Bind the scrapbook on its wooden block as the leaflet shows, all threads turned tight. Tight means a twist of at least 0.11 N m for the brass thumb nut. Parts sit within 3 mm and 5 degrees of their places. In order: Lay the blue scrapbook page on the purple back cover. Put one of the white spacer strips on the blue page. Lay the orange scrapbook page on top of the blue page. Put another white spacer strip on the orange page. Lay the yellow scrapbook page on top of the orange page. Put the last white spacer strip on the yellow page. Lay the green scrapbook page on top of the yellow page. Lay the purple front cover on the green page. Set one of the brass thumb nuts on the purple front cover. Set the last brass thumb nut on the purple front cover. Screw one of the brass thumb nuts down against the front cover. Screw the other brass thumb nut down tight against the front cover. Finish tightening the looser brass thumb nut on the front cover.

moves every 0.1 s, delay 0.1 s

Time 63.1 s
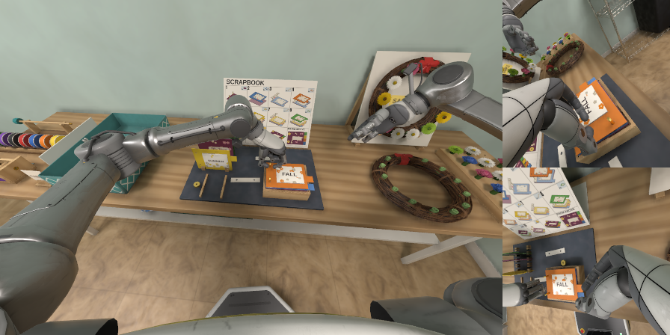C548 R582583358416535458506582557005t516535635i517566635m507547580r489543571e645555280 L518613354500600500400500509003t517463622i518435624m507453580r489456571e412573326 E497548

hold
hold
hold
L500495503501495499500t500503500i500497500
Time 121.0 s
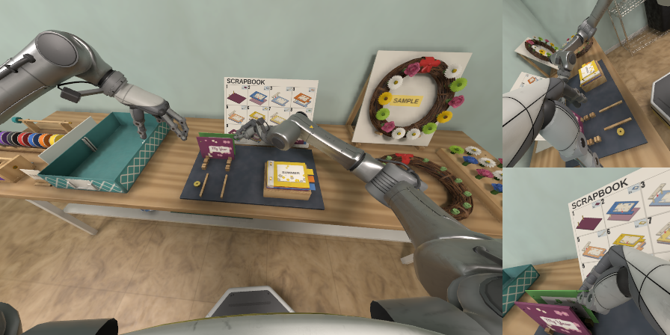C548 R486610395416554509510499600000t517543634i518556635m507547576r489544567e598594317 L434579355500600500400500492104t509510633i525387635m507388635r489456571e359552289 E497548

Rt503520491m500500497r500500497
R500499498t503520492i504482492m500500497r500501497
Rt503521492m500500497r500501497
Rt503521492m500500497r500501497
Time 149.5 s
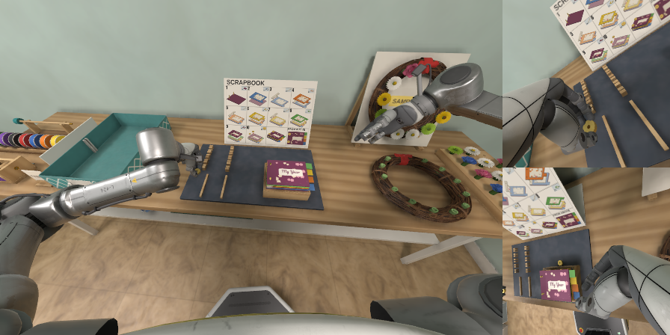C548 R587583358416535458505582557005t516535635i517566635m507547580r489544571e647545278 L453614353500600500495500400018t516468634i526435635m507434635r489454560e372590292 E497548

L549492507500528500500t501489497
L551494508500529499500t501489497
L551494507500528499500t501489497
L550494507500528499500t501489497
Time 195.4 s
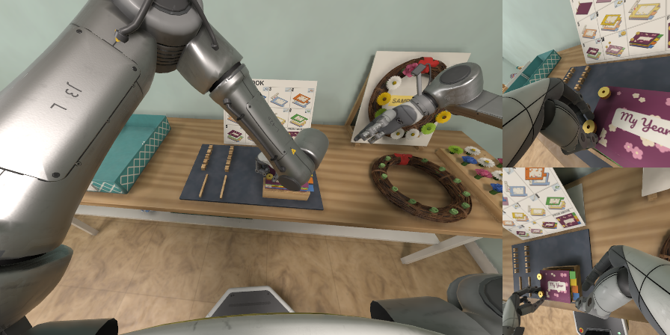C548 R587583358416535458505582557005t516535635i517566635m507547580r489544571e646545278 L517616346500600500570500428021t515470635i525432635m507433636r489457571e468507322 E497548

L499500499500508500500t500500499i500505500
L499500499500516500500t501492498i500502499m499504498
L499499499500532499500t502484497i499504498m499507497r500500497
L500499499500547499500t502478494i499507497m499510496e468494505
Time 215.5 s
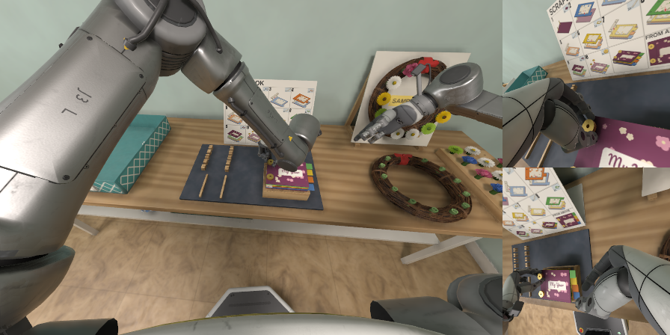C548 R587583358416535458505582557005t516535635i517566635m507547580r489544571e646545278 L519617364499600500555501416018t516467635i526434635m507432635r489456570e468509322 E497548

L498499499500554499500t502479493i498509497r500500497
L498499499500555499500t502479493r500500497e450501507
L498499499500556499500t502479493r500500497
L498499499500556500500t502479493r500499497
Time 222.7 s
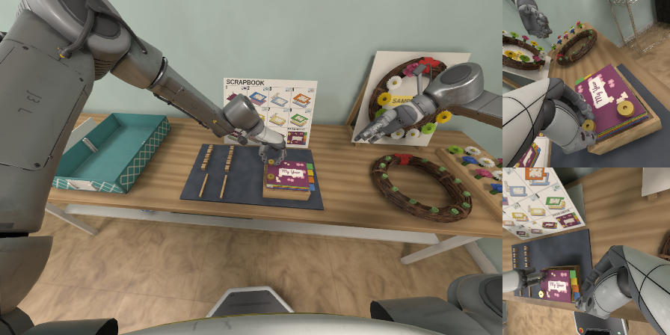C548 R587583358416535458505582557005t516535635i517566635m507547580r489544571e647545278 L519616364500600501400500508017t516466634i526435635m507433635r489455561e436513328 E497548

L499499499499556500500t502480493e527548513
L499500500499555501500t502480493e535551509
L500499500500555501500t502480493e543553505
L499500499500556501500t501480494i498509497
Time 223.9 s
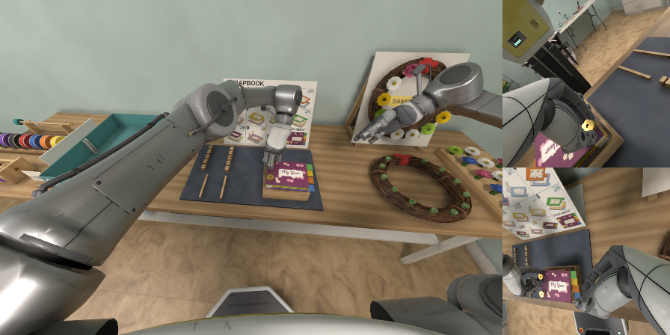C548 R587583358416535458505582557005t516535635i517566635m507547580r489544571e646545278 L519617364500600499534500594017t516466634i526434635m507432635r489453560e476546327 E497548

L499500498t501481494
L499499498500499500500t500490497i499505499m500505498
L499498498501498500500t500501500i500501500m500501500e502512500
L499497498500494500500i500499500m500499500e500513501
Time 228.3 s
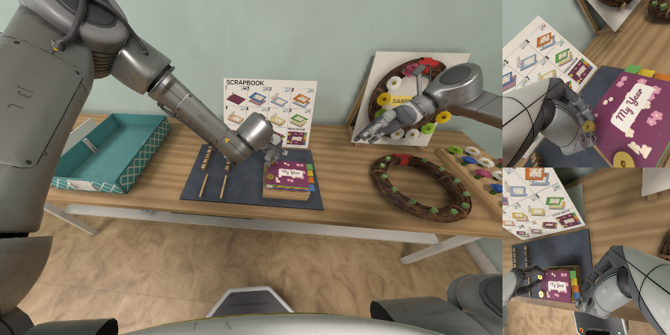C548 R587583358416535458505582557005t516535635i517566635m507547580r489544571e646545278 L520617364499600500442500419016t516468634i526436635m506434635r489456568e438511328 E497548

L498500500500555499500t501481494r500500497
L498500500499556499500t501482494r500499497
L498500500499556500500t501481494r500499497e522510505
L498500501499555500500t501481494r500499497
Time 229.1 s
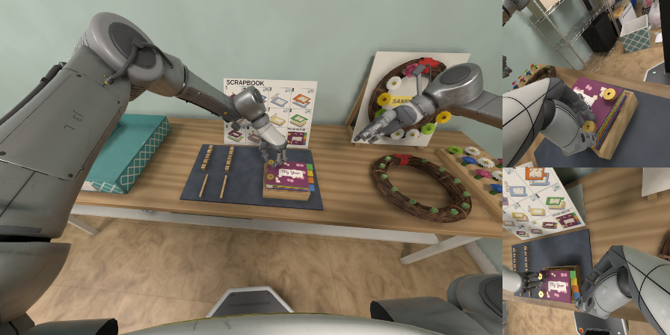C548 R587583358416535458505582557005t516535635i517566635m507547580r489544571e647545278 L519617364501600501424500565016t516468634i526436635m506435635r489455561e444523331 E497548

L499500501500555501500t500481494e551553499
L499501501500555501500t500482495
L500501501500555501500t500482495
L500500500501552501500t500483495
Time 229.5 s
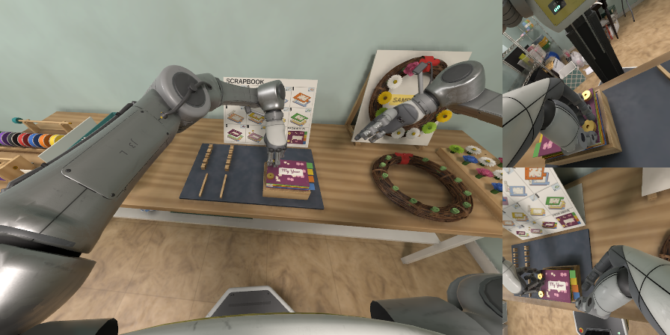C548 R587582358416535458505582557005t516535635i517566635m507547580r489544571e646544278 L519616364501600499495501600016t516467634i526436635m506434636r489453560e462541331 E497548

L500500499501533501500t500483494m500511495
Lt500483494i497512496
L499500499501502501500t500483494
Lt499483494
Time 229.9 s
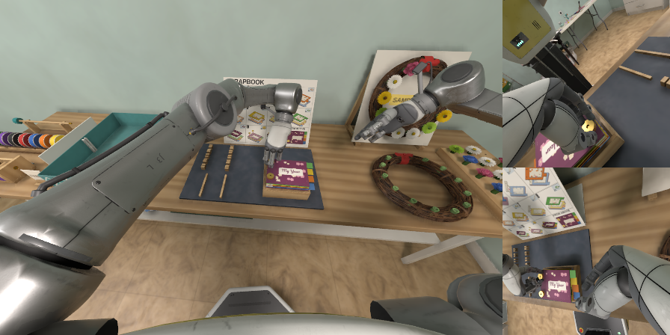C548 R587582358416535458505582557005t516535635i517566635m507547580r489544571e646544278 L519616364500600499533501594016t516467634i526435635m506433635r489453560e476546327 E497548

Lt499483494
Lt499487496i499509497m500508496
L500499499t500496499i500503499m500503499
L500498499501497499500t500501500i500499500m500499500
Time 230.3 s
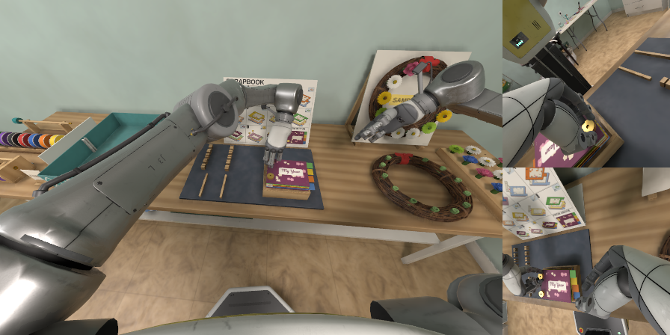C548 R587582358416535458505582557005t516535635i517566635m507547580r489544571e646544278 L519616364500600499534501594017t516467634i526435635m507433635r489453560e477546327 E497548

L499496499501489499500e494507502
Re499502503 L499494499501480500500t500501500i499499500e486504505
L498494499501465500500t500501500m500500499
L499494498500452499500t499503500i499499499m500499499
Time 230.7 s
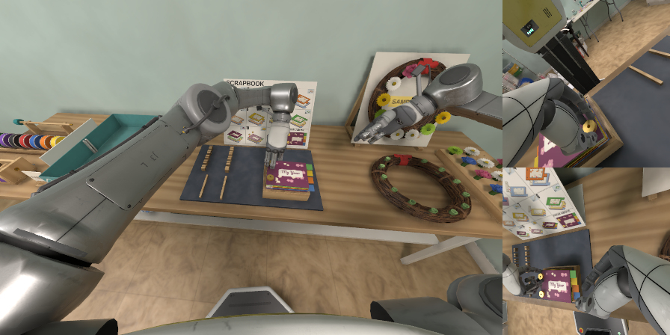C548 R587583358416535458505582557005t516535635i517566635m507547580r489544571e646544278 L519616364499600500513500599021t516468634i526432636m507430636r489453560e473546328 E497548

L499492499500446498500t499503500i500498499m500498499
L498493498500445498500t500502500i500498499m500498500e438476507
L499495498500445499500i500497500m500498500r500501503
L500496498500444499500i500497500r500501505
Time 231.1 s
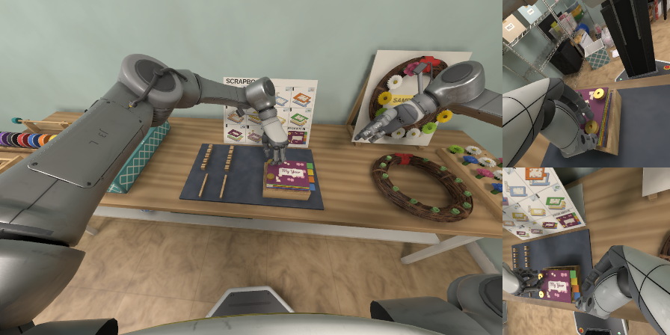C548 R587582358416535458505582557005t516535635i517566635m507547580r489544571e647545277 L519613364499600501439499579026t515471634i526430635m506429635r489453560e449537333 E497548

L500497498500444498500r500501506
L499498498501444498500r500501506
L499498498501444498500r500501505
L501498498500444498500r500502504
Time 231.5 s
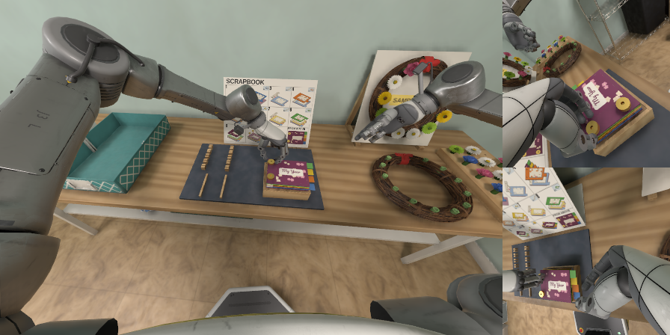C548 R587582358416535458505582557005t516535635i517566635m507547580r489544571e647545277 L519613364499600500400499509027t515471634i526428635m507428635r489455568e430525331 E497548

L501498498500445498500
L501498498501445499500
L500497500501444500500r500500501e568450475
L499498502501444500500e568465475
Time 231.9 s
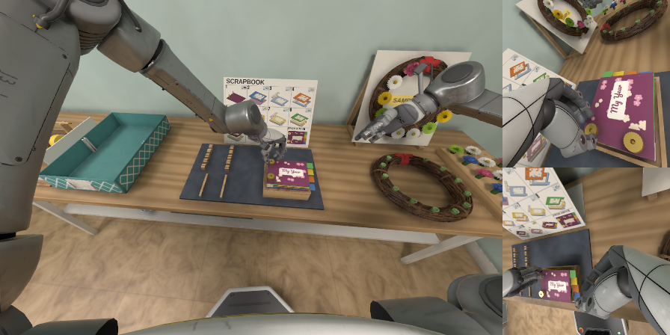C548 R587582358416535458505582557005t516535635i517566635m507547580r489544571e647545278 L521612363501600499425500434027t515471634i526428635m507428635r489456571e440503324 E497548

L495500502502444501500e560482479
L495500502502444502500e549497487
L495503500501444502500e534514500
L497506498501444502500e519533514
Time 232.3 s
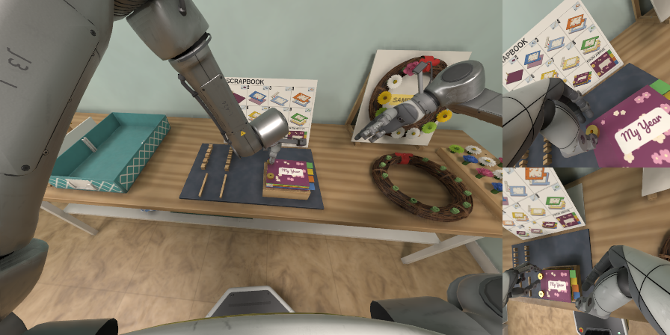C548 R587582358416535458505582557005t516535635i517566635m507547580r489544571e646545278 L520612365502600500497500400027t515471634i526428635m507428635r489456571e463493316 E497548

L497508497500444502500e509549523
L497508496499448502500e513547518
L498505496500467502500e515529507
hold
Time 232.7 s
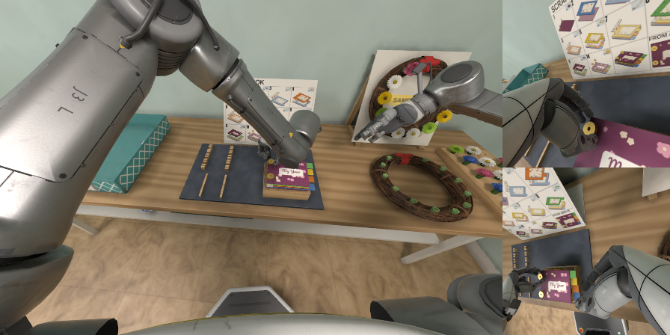C548 R587582358416535458505582557005t516535635i517566635m507547580r489544571e646545278 L520615364501600500566499425028t515471634i526428635m507428635r489456571e467509322 E497548

L499499498500498501500
hold
hold
hold
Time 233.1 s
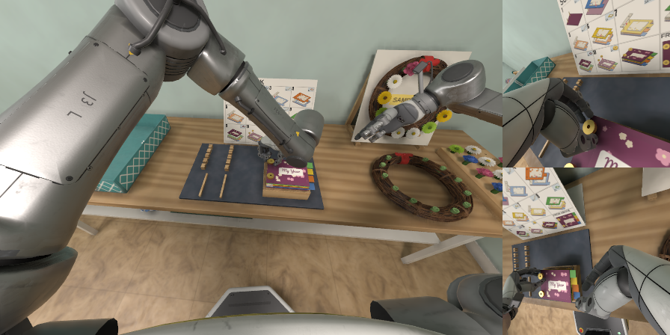C548 R587582358416535458505582557005t516535635i517566635m507547580r489544571e646544278 L519615364500600500570500428028t515471634i526428635m507428635r489456571e469511323 E497548

L499499499
Lt500499500i500502500m500503500
Lt500497501i500503501m500504501
L498500499501501500500i500503501m500504501
L499500499501502500500t501497500i500504500m500505500
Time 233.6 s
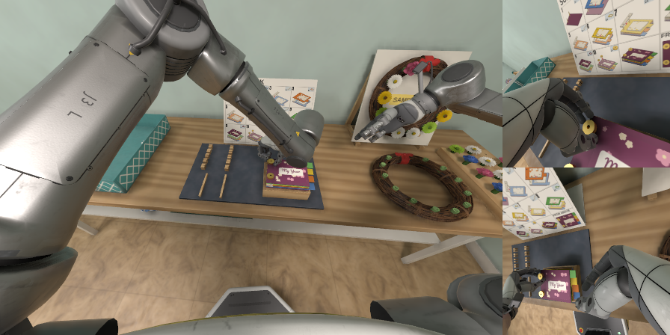C548 R587582358416535458505582557005t516535635i517566635m507547580r489544571e646544278 L519615364500600500570500428025t515470634i526429635m506430635r489456571e469511323 E497548

L499500499500505500500t500501500i500506500m500506500
L499500499500511500500t500501500i500506500m500503500
L499500499500524499500i500506500m500501499
L499500499500540499500t500498500i500502500m500503499e470492505
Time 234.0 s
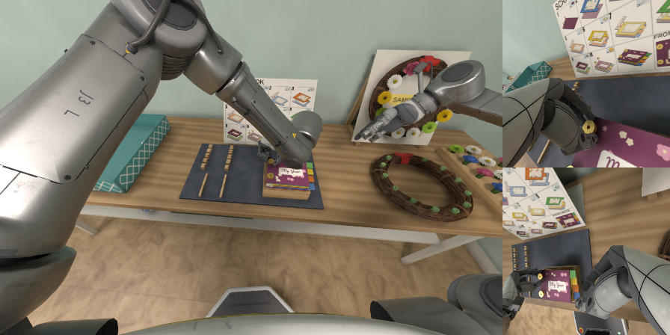C548 R587582358416535458505582557005t516535635i517566635m507547580r489544571e646545278 L519615364499600501563501423020t515470634i526435636m506434636r489456571e468510323 E497548

L499500498500551500500t501490498i499504498m500507497r500500499
L498500497500555500500t502482495i498506497m500509496r500500497e453498507
L498500498499556499500t502478493i498509496m500511495
L498500498499556499500t502479494r500500497e449509506
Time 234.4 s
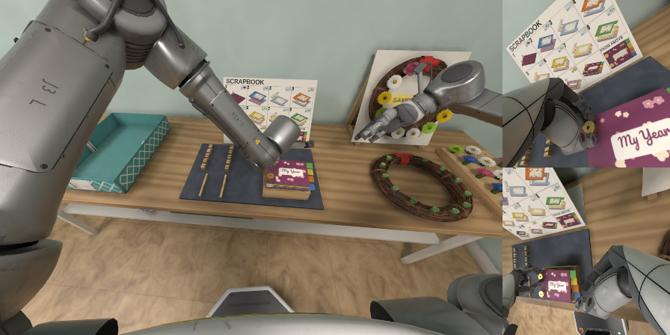C548 R587582358416535458505582557005t516535635i517566635m507547580r489544571e646545278 L520616364499600501500501400017t515469634i526436635m507435636r489456570e452507325 E497548

L498500498500556499500t502480494r500500497
L498500498500556499500t502480494r500500497
L498500499500556499500t502480493r500500497
L498500500499556499500t502480494r500499497
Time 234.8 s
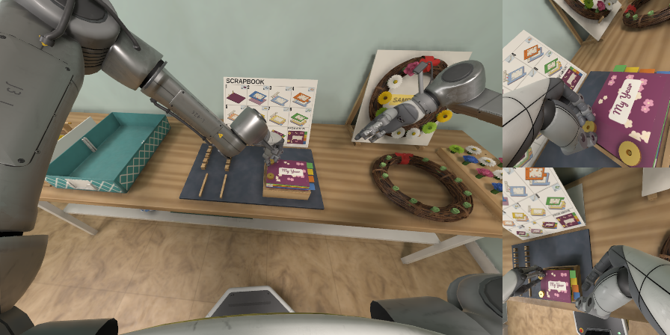C548 R587582358416535458505582557005t516535635i517566635m507547580r489544571e647545278 L520615364499600500427500432017t515468634i526437635m507435636r489456566e434510327 E497548

L498500500499556499500t502480494r500499497e516507504
L498500500500556499500t502480494r500499497
L498500500500555500500t502480493r500499497e526529511
L499499500499555500500t502480494e523545513
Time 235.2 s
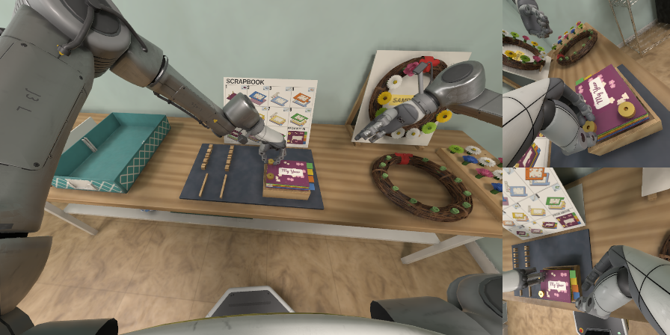C548 R587582358416535458505582557005t516535635i517566635m507547580r489544571e646545278 L520616364501600501400500508017t515468634i526437635m507435635r489455563e438512328 E497548

L498500501499556501500t502480494r500499499e528552511
L498500501500555501500t502480494e540552508
L499500501500555501500t501481494e548553502
L499501501500555501500t501481494i498510497
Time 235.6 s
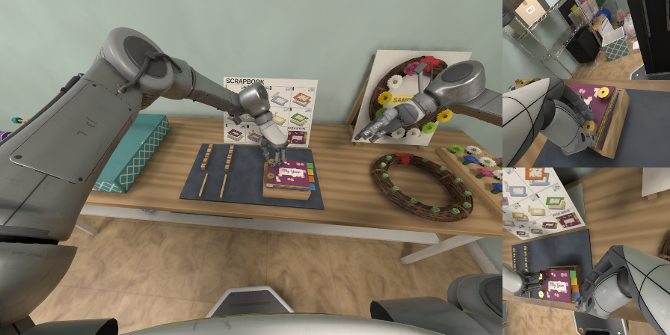C548 R587582358416535458505582557005t516535635i517566635m507547580r489544571e647545278 L519616364501600500438500578016t516468634i526436635m507434635r489454560e450530332 E497548

L499501501500555501500t501481494
L500500500501556501500t501482494
L500500500501544501500t501482494m499513495e544528486
L500500500500521501500t501482494
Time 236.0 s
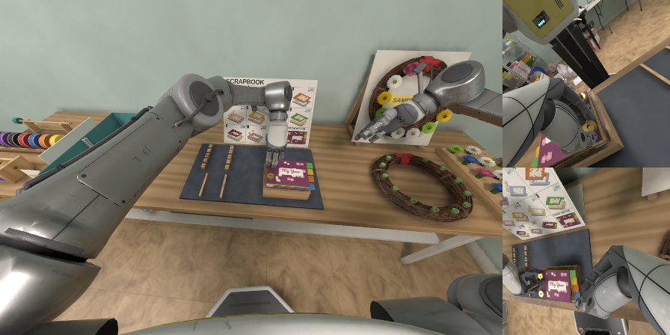C548 R587582358416535458505582557005t516535635i517566635m507547580r489544571e646545278 L519616364501600499515500599017t516467634i526435636m507434636r489454560e471544329 E497548

L499500499501505501500t501483494
Lt501483494m499512495
Lt501482494i498511496
Lt501482494m500512495
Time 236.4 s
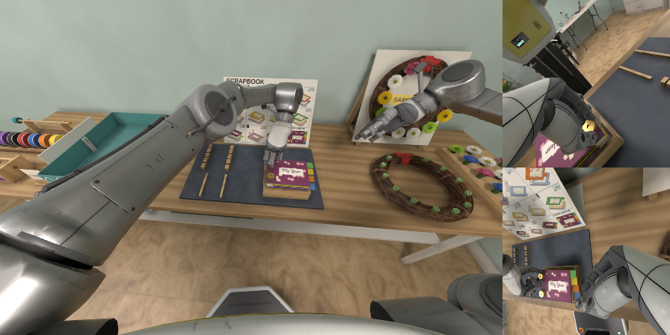C548 R587581358416535458505582557005t516535635i517566635m507547580r489544571e646544278 L519615364500600499533501594016t516467634i526435636m507434636r489454560e476547327 E497548

Lt500491498i499506499m500506498
L499499500501499500500t500501500i499500500m500500501
L499497500501494500500i500499500m500499500
L499496499501486499500t500501500
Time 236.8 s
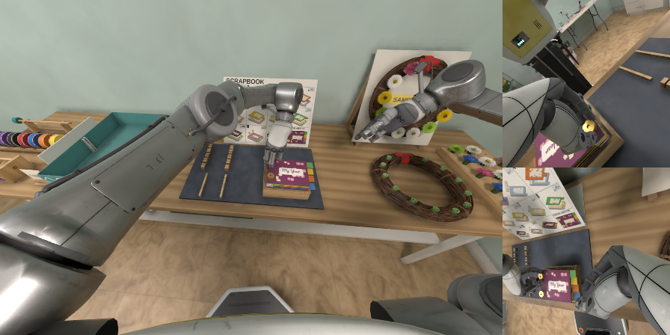C548 R587582358416535458505582557005t516535635i517566635m507547580r489544571e646544278 L519615364499600500532501595019t516468634i526434636m506432637r489454560e476547327 E497548

L499495498500473499500t500501500i500500499m500501499
L498493498500457499500t500502500m500501499
L498493498500447499500t499503500i499498499m500498499e445481513
L498493498500444499500t500502500e438476509
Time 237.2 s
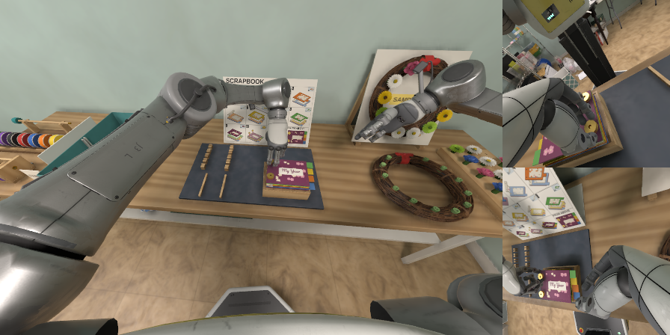C548 R587582358416535458505582557005t516535635i517566635m507547580r489544571e646544278 L519613364499600500484500599021t515469634i526433635m507431636r489454560e465544330 E497548

L499494498500443499500t500501500i500497500m500497500r500500501e440476505
L500496498500443498500i500497500r500502505
L500499498500443498500r500501506
L499502498500443498500r500501506
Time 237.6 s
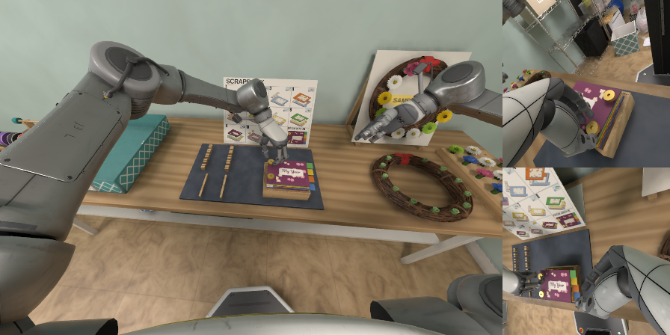C548 R587582358416535458505582557005t516535635i517566635m507547580r489544571e646545278 L519613364499600500417499555026t515471634i526429635m507428636r489455564e440533333 E497548

L499504499501443498500r500501506
L500505498501444498500
L500504498501456499500
L499503499501478499500r500500501
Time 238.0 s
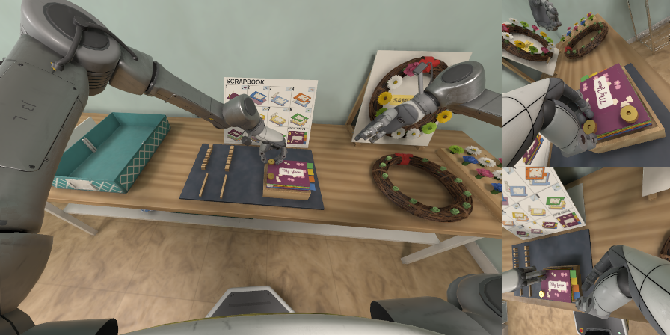C548 R587582358416535458505582557005t516535635i517566635m507547580r489544571e647545278 L520615364500600500403500478027t515471634i526428635m507428636r489456570e429519329 E497548

L499503500
hold
hold
hold
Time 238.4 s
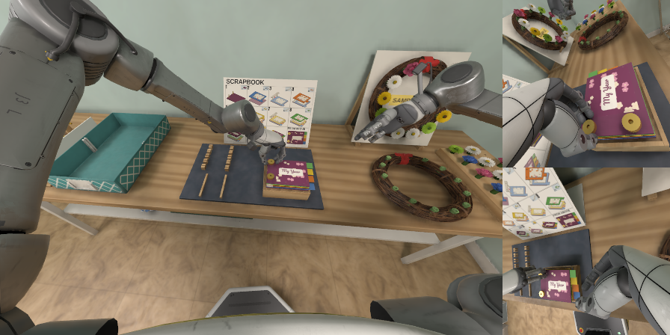C548 R587582358416535458505582557005t516535635i517566635m507547580r489544571e646545278 L520616364501600500406501467026t515471634i526428635m507429635r489456571e431514328 E497548

hold
L499500499t500498500i499502500m500503500
Lt501496500i500504500m500505500
L499499499
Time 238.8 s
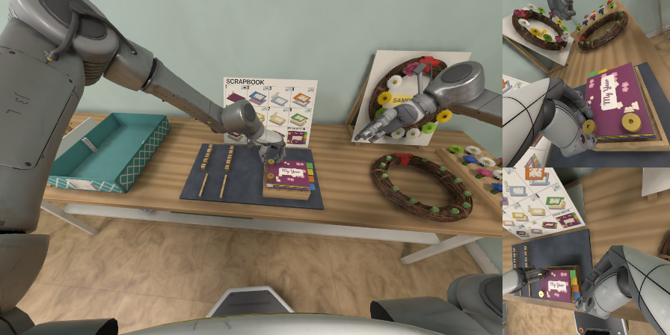C548 R587582358416535458505582557005t516535635i517566635m507547580r489544571e646545278 L519616364501600501406501467024t515470634i526429635m507430635r489456571e431514328 E497548

Lt500501500i500504500m500505500
Li500504500m501500500
Li500504500
L499500499500503500500i500504500
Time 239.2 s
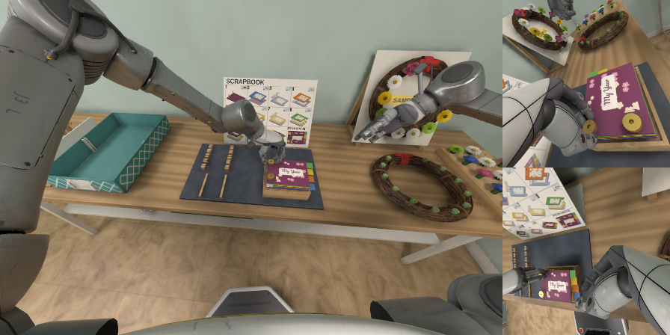C548 R587582358416535458505582557005t516535635i517566635m507547580r489544571e646545278 L520616364500600500406500467021t515470634i526433635m507433635r489456571e431514328 E497548

L499500499500506500500t501490498i499504499m499506498r500500499
L499500499500511500500t502479494i498508497m499511496r500500497
L498500499500515500500t503471490i497513495m499515494
L498500499500517500500t503472490m499513494r500500497
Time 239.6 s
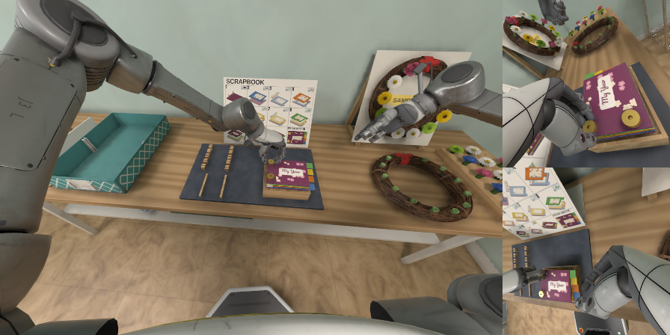C548 R587582358416535458505582557005t516535635i517566635m507547580r489544571e646545278 L520616364500600500402500479017t516468634i525435635m507434635r489456569e430517329 E497548

L499499499500518500500t502472490i498514495m499514494r500500497
L499499499500518500500t502473490r500500497
L499500499500518500500t502476492i498513496m499512495r500500497
L499500499500518500500t501479493i498511496m499511495r500499497
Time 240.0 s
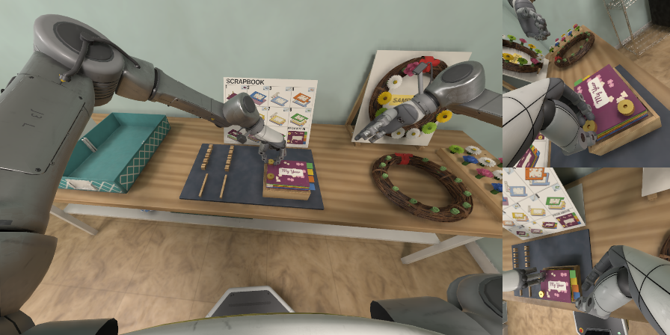C548 R587582358416535458505582557005t516535635i517566635m507547580r489544571e646545278 L519616364500600500400500505016t516467634i526435635m507435635r489456565e427524331 E497548

L499499499500518500500t501480493i498510496r500499497
L499500499500517500500t501477492i498512495m500511495r500499497
L499500499500517500500t501474491i497514495m500513495r500499498
L499499499500517501500t501477492i498512496m500511495
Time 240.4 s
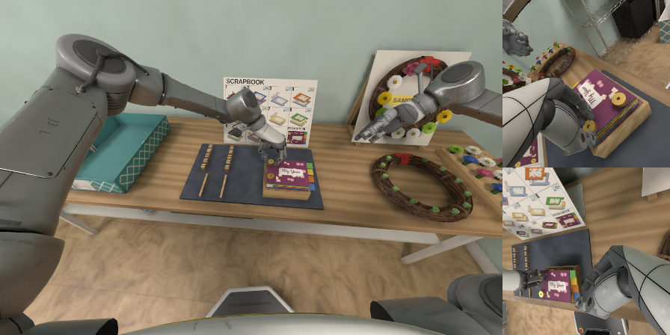C548 R587582358416535458505582557005t516535635i517566635m507547580r489544571e646545278 L519616364501600500405501531016t516467634i526435635m506435635r489455562e430530332 E497548

L499499499500518501500t501474490i498513495m500513494r500498499
L499500499500518500500t501473490i498515495
L499499499499516500500t501473490
L499499499500510500500t501473490i497514495
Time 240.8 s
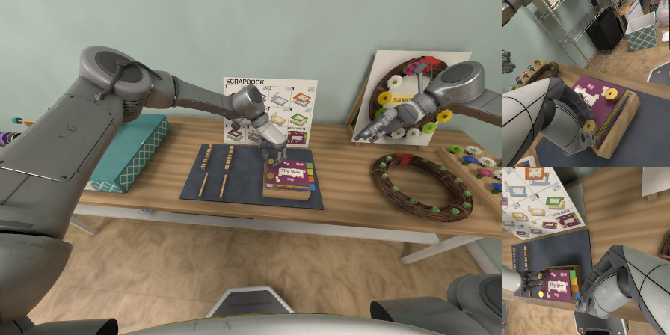C548 R587582358416535458505582557005t516535635i517566635m507547580r489544571e646545278 L519616364501600500416501555016t516467634i526435635m507435635r489453560e435534333 E497548

Lt501473490
Lt501473490
Lt501473490
L499500499500501501500t501473490
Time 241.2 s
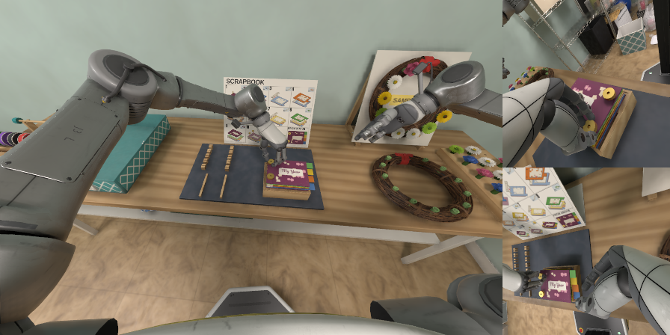C548 R587582358416535458505582557005t516535635i517566635m507547580r489544571e647545278 L519616364501600500420501560016t516467634i526435635m507435635r489453560e437536333 E497548

L499500499500508500500t500473490
L499499499500515500500t500473489
L499499499500517500500t500473489
L499500499500518500500t500473490
